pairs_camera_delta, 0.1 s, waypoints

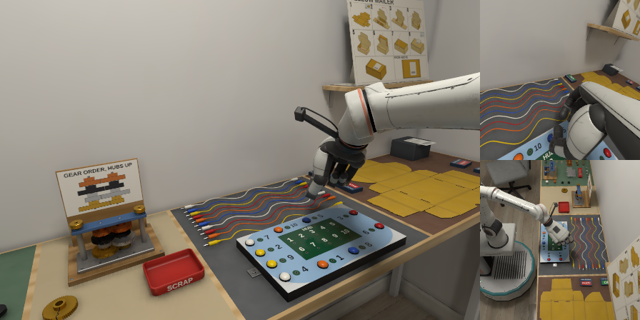R 180 84 744, -30 86 42, 35 -30 88, 9, tips 25 45 155, 25 88 157, 9 62 105, -14 57 94, -30 55 85. Base. Camera 419, -3 -95 -31

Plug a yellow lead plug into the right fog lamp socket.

position x=+15 y=-2 z=+13 rotation rx=-0.3 ry=+13.5 rz=+3.0 grip=-1 thumb thumb_x=+0 thumb_y=+0 thumb_z=-1 index index_x=+0 index_y=+0 index_z=+0 middle middle_x=+0 middle_y=+0 middle_z=+1 ring ring_x=+0 ring_y=+0 ring_z=-1 little little_x=+1 little_y=-1 little_z=+1 | base forward=+0 left=+0 turn_left=+0.0
